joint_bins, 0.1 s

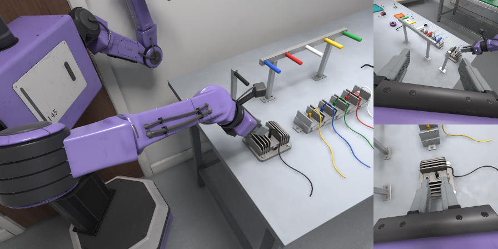R joints 108 11 59 82 71 34 38, 641 68 909, 55 43 -72, 61 -79 0, 23. L joints 29 32 -131 144 7 157 -65, 367 374 1172, 90 -25 -36, -28 -96 -3, 94. Torso joints 693. Camera 600 -403 1410, -23 66 -72, 97 22 -11

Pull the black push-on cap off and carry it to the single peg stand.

123 124 128 120 131 127 123 62 128 128 128 128 128 128 128 255 128
